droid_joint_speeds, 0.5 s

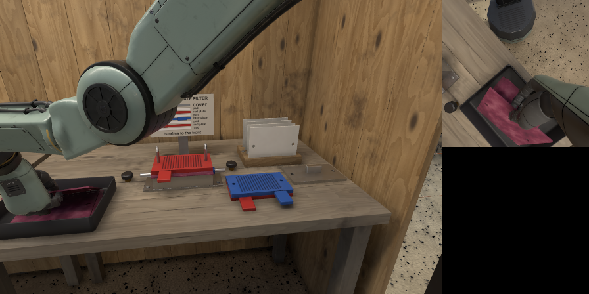R joints -4 41 44 -23 -78 -122, 766 -86 916, 50 -71 -50, -38 33 -86, 0, tips 20 51 148, 27 70 150, 5 69 150, -16 67 145. Torso joints 763. Base. Camera 158 280 1261, 32 -87 -37, -94 -35 0

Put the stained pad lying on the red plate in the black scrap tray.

[-0.05, -0.08, 0.18, -0.01, -0.12, 0.01, 0.92, 0.000, -0.015, 0.001, 0.000, 0.015, -0.001, 0.000, 0.015, -0.001, 0.000, 0.013, 0.000, 0.000, 0.000, 0.000, 0.000]
